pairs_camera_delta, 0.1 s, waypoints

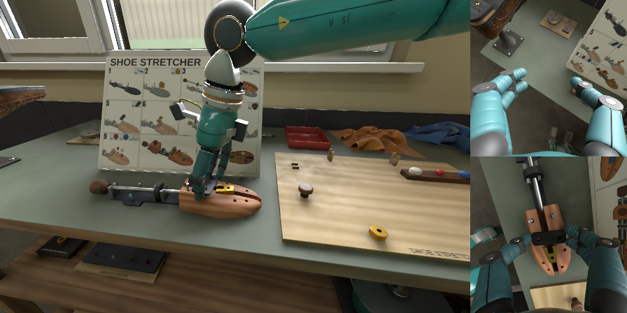R -51 46 346, -21 84 51, 27 -45 85, 53, tips 0 -36 145, 12 34 147, -12 35 147. L -395 -127 231, -23 43 87, 93 -17 33, 69, tips 0 44 145, 12 -43 147, -12 -43 147. Base. Head -7 28. Camera 253, 0 -89 -46

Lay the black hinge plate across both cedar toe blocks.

R: position x=+0 y=+1 z=+0 grip=-4 thumb thumb_x=+0 thumb_y=-1 thumb_z=+0 index index_x=+0 index_y=-5 index_z=+0 middle middle_x=+0 middle_y=+0 middle_z=-1 | L: position x=+0 y=+0 z=+0 grip=+1 index index_x=+0 index_y=+0 index_z=+0 middle middle_x=+0 middle_y=+0 middle_z=+0 | base forward=+0 left=+0 turn_left=+0.0 | head pan=+0.8 tilt=+0.0
